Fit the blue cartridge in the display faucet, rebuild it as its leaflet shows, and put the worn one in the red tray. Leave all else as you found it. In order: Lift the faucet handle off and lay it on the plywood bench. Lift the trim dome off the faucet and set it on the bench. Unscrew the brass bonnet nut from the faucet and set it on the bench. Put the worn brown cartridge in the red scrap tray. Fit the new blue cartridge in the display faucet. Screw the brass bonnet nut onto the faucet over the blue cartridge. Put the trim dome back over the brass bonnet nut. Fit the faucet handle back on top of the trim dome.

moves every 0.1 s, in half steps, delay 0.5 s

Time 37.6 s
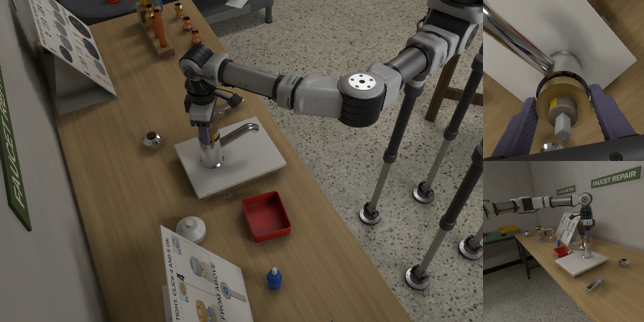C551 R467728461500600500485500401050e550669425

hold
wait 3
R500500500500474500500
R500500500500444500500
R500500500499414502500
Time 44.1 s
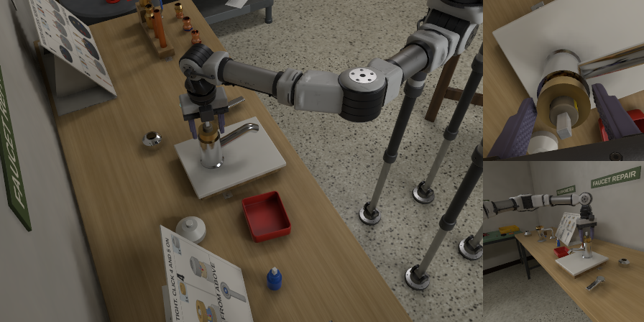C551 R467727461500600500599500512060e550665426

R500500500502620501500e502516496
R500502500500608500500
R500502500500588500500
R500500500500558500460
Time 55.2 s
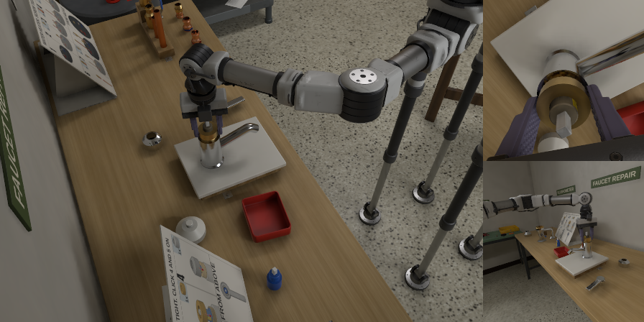C551 R467727461500600500598500521050e550666425

R500496500497378501500
R498496499497376501500
R498496499497376501500
R498496499496378500500
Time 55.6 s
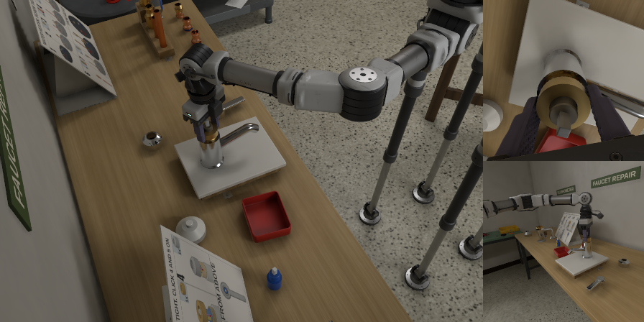C551 R467727461500600501548499588050e550665425

R501494498496378500500
R501494498496378498500
R501494498496376498500
R500494500496378498500
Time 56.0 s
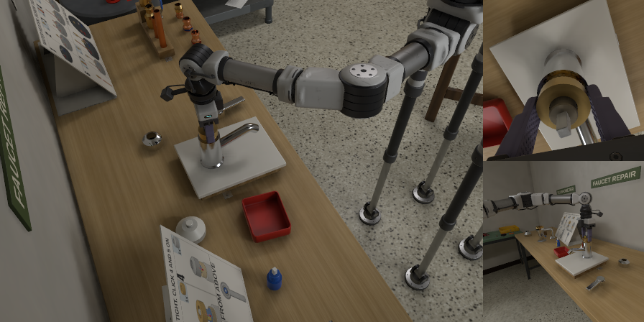C551 R467727461500600501465499594050e550663426

R500494500498380499500
R500494500498384499500
R501494498499400497500
R501496498499424497500
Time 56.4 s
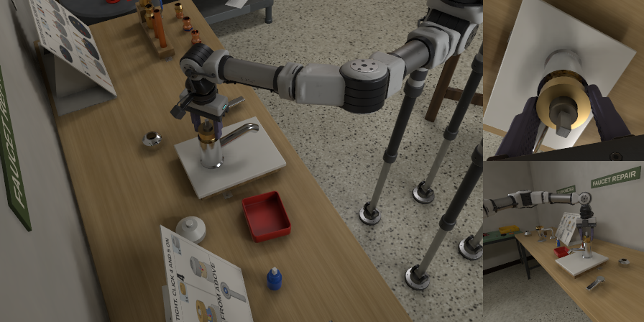C551 R467727461499600501407499536050e551660426

R500502500500458500500
R500502500500484500500
hold
R500498500500500500500
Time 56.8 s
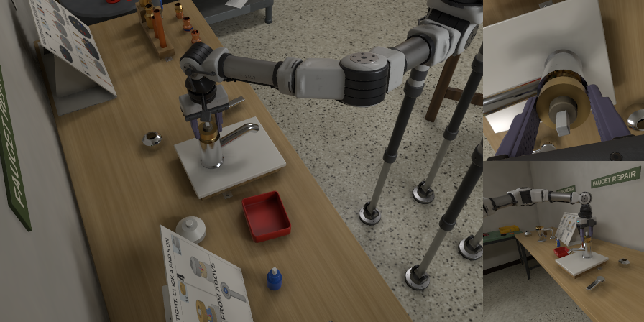C551 R467726461500600500414500449050e550656428

R500500500
R500500500500500500510
hold
hold
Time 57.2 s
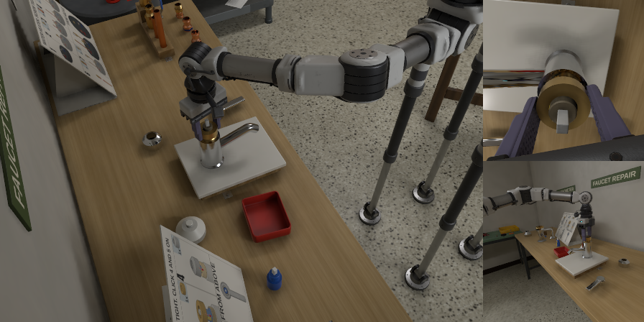C551 R467726461500600500425500434050e550655428

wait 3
R500500500500514500500
R500500500500538500500
R500500500500568500500
R500502500500594500500
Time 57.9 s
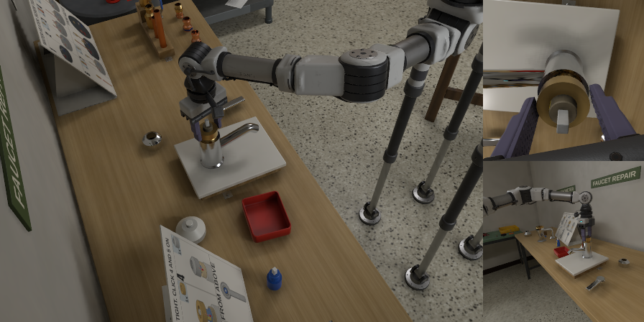C551 R467726461500600500425500434060e550655428

R500502500502610501500
R500502500503616499500
R500500500501618498500
R500500500500618500500
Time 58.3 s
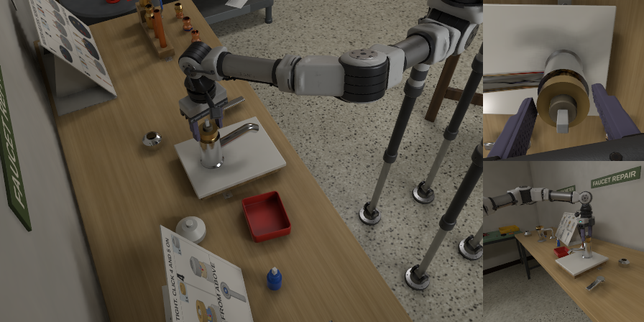C551 R467726461500600500418500443060e550656428

R500502500500618500500
R500502500500618500500
R499502502500618500500
R500500500501618498500
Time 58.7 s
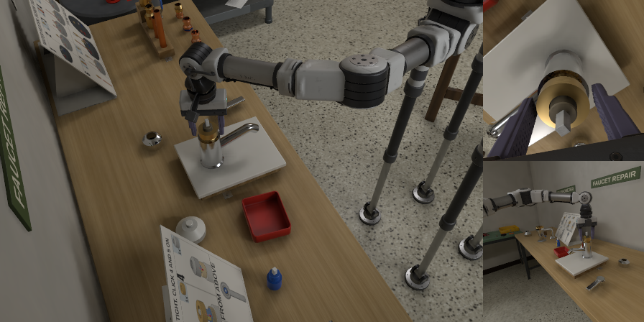C551 R467726461500600500402500521060e550659427

R500502500501604498500
R500502500503584499500
R500500500502556501460
R500498500500528500460
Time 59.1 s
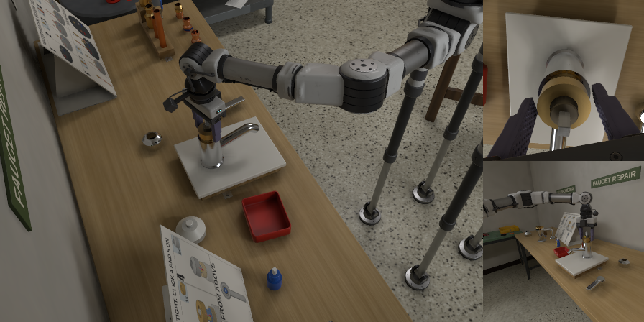C551 R467727461500600500440500580060e550661426

R500500500500508500460
hold
hold
R500500500500500500460
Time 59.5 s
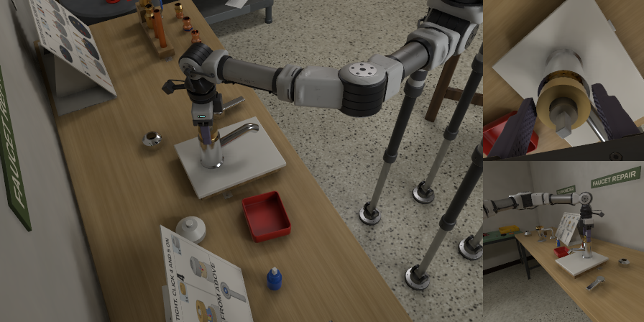C551 R467727461500600500508500600060e550663426

R500500500500500500490
R500500500500500500490
R500500500500500500490
hold
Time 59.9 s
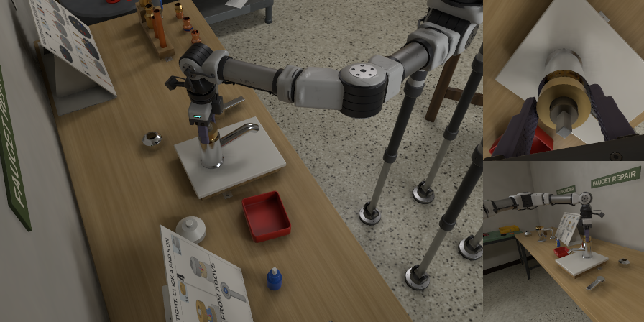C551 R467727461500600500521500598050e550663426

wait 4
R500500500499474502500
R500498500497446501500
R500498500498416499500
R500498500500398500500
R500500500500386500500
R500498500499382502500
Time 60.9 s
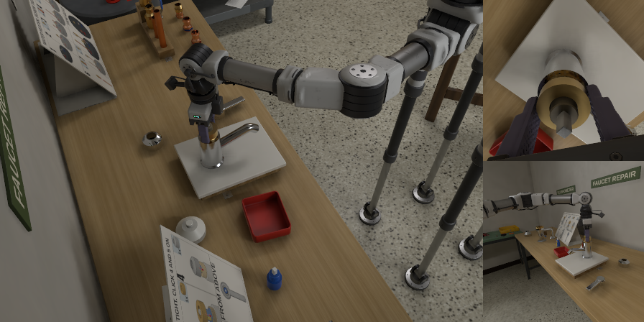C551 R467727461500600500515500599049e550663426

R500498500499382502500
R500498500500382500500
R500498500500380500500e499494502
R500498500498380499500
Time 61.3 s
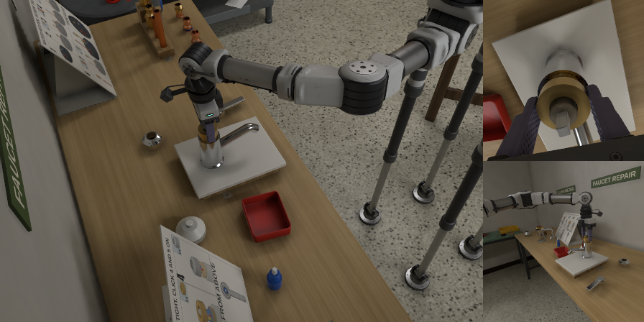C551 R467727461500600500451500587049e550661426

R500498500498382499500
R500498500500388500500
R500498500499406502500
R501498498499428502500
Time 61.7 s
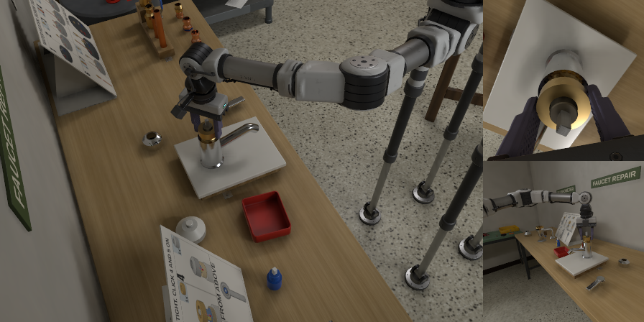C551 R467726461500600500405500532049e550659427

R500500500500460500500
R500500500500484500500
hold
hold
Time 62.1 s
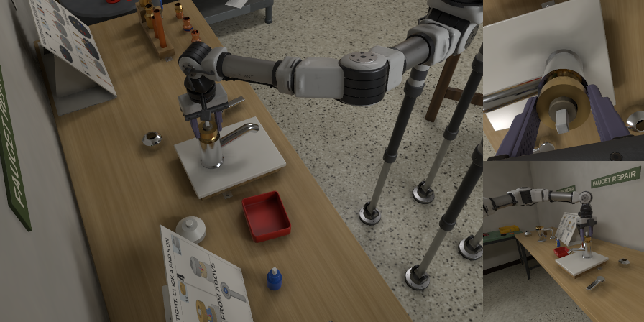C551 R467726461500600500411500454049e550657427

hold
hold
R500500500500500500511
hold
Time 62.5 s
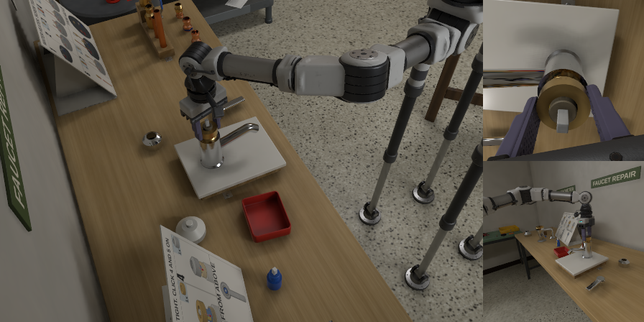C551 R467726461500600500425500434049e550655428

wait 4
R500500500500514500500
R500500500501538498500
R500500500501568498500
R500502500500594500500
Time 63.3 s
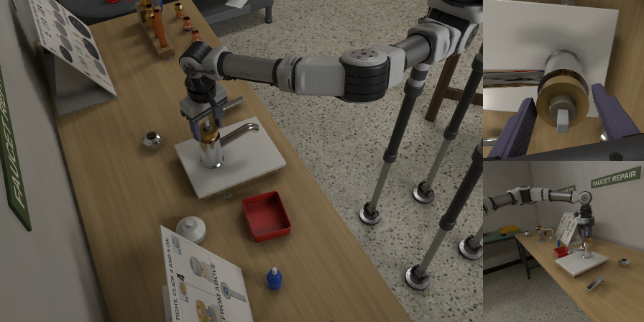C551 R467726461500600500425500434060e550655428

R500502500500610500500
R500502500500616500500
R500502500501618498500
R500502500501618498500
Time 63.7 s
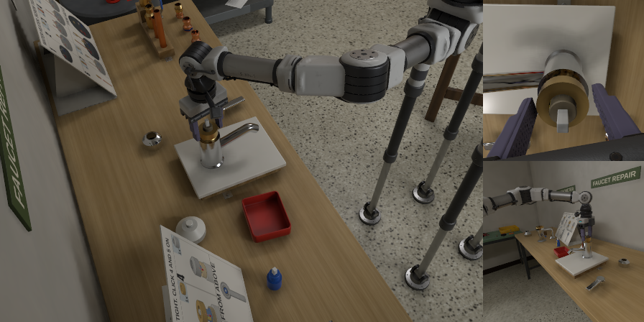C551 R467726461500600500418500442060e550656428

R500500500503618499500
R500500500502620501500
R500500500502618501500
R500502500500616500500
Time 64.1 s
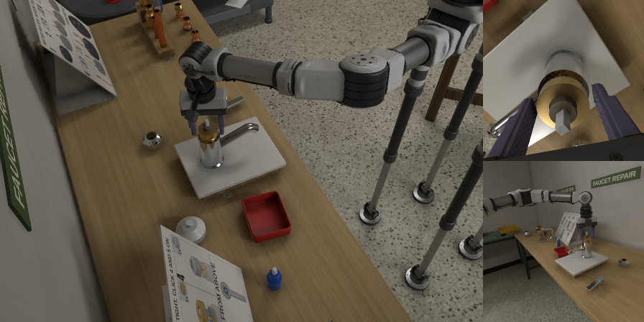C551 R467726461500600500401500510060e550658427

R500502500500604500500
R500502500500586500500
R500500500500556500460
R500500500500526500460
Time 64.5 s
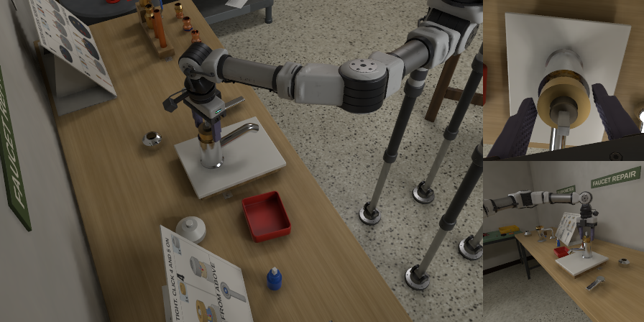C551 R467726461500600500440500580060e550661426

R500500500500508500460
hold
hold
R500500500500498500460
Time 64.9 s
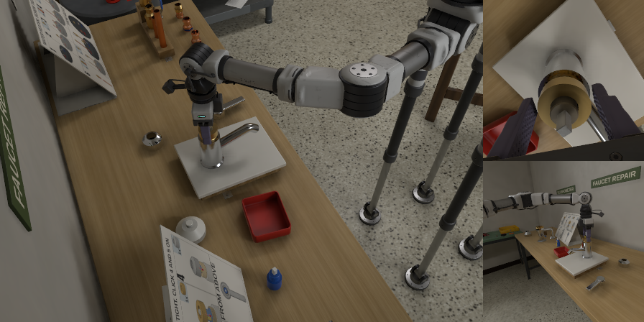C551 R467727461500600500509500600060e550663426

R500500500500498500490
R500500500500500500490
R500500500500500500490
hold
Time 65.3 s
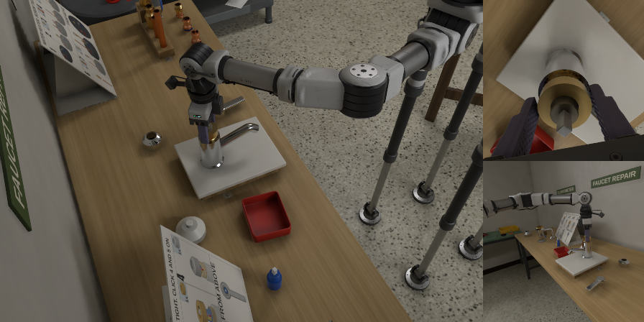C551 R467727461500600500521500598050e550663426

hold
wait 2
R500500500500476500500
R500500500500446500500
R500498500500416500500
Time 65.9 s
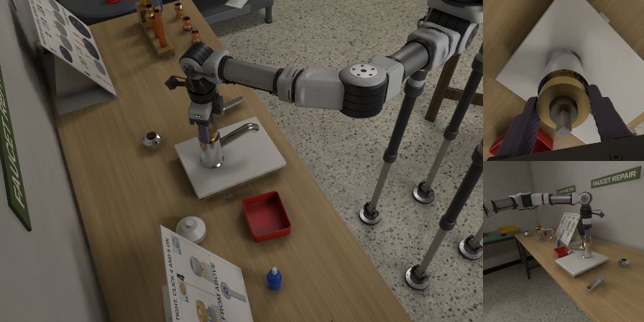C551 R467727461500600500520500598049e550663426

R500498500500398500500
R500498500500386500500
R500498500498382499500
R500498500498382499500e498492504
R500498500497382501500
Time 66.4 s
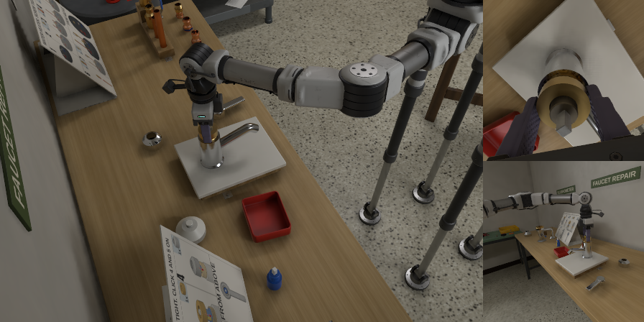C551 R467727461500600500496500600049e550662426

R500498500499380502500
R500498500499380502500
R500498500500384500500
R500498500500388500500
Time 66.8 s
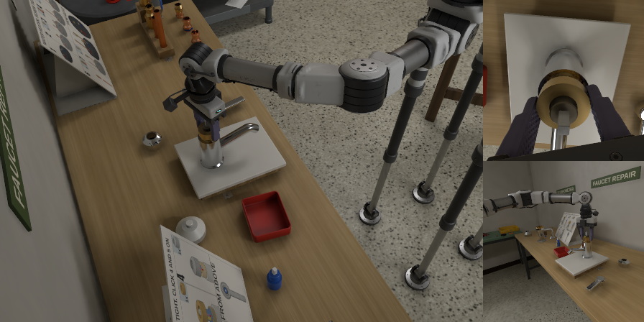C551 R467726461500600500426500567049e550660426

R500498500500406500500
R500500500500428500500
R500500500500460500500
R501500498498484499500
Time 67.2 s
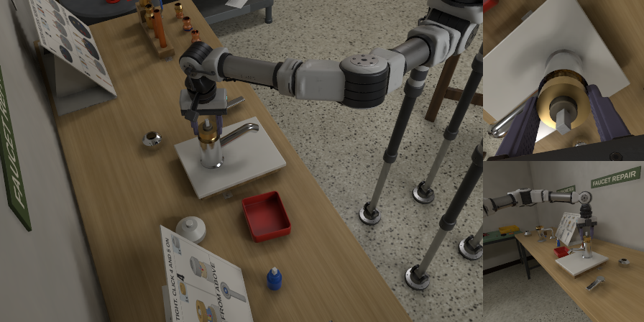C551 R467726461500600500400500491049e550658427

hold
R500500500500500500500
hold
R500500500500500500510
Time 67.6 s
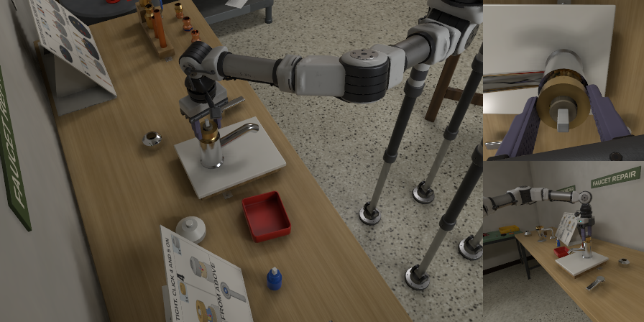C551 R467726461500600500423500436049e550655428

hold
hold
hold
hold
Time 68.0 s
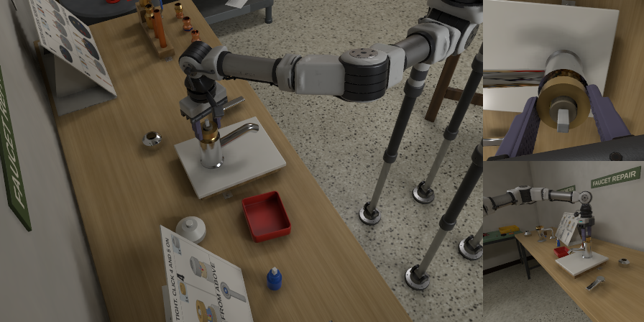C551 R467726461500600500425500434049e550655428

hold
R500500500500514500500
R500500500500538500500
R500500500500568500500
R500502500501592498500
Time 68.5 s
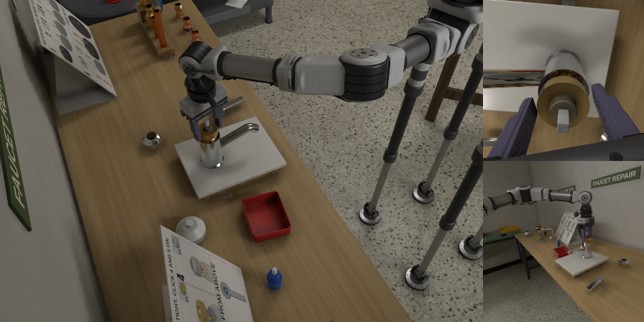C551 R467726461500600500425500434059e550655428

R500502500503608499500
R500502500503616499500
R500500500500620500500
R500500500500620500500
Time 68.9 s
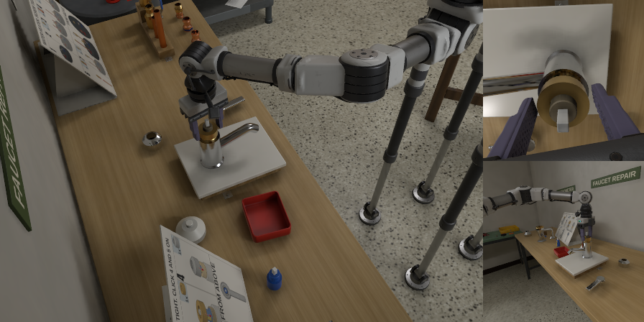C551 R467726461500600500415500447059e550655428

R500502500500620500500
R500502500503618499500
R499502502503618499500
R500500500500616500500
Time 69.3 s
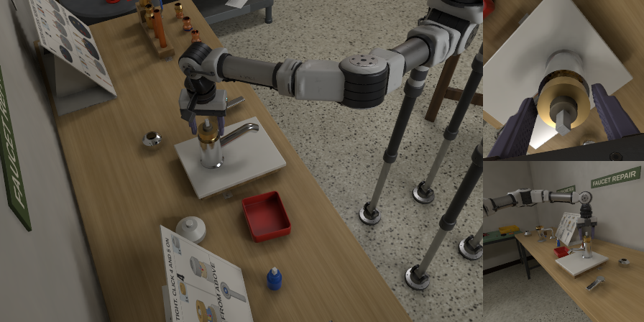C551 R467726461500600500402500520059e550658427

R500502500500604500500
R500500500500584500500
R500502500500556500460e502514496
R500500500500528500460
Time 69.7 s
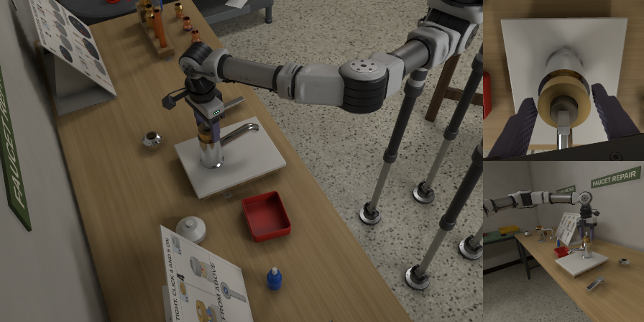C551 R467726461500600500449500586059e550661426

R500500500500508500460
R500500500500500500460
R500500500500498500490
R500500500500500500490
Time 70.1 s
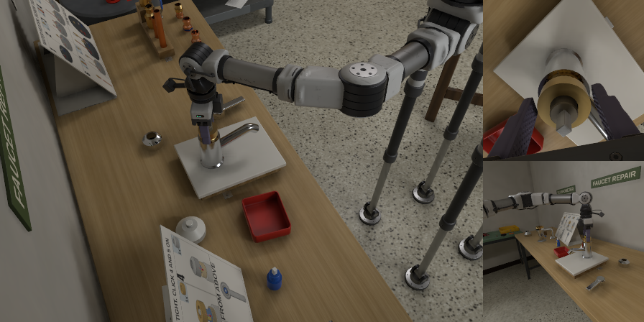C551 R467726461500600500514500599059e550662426

R500500500500500500490
hold
hold
hold
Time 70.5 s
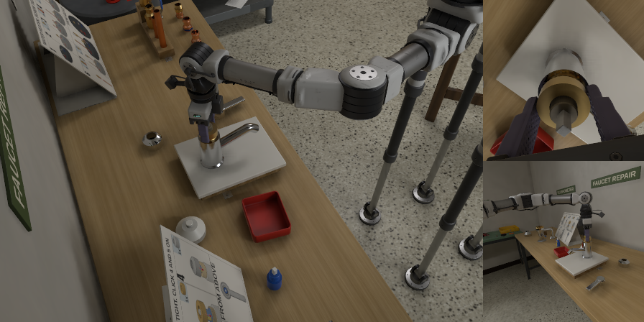C551 R467726461500600500521500598050e550664426

hold
R500500500500474500500
R500500500500446500500
R500498500500416500500
R500498500500398500500
R500498500499386502500
R500498500499382502500
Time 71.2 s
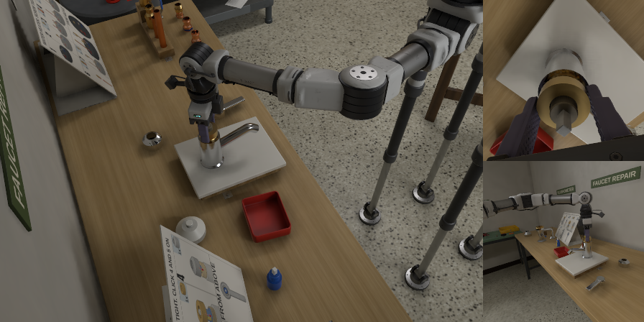C551 R467726461500600500520500598050e550664426

R500498500500382500500
R500498500500382500500
R500498500498382499500
R500498500498382499500
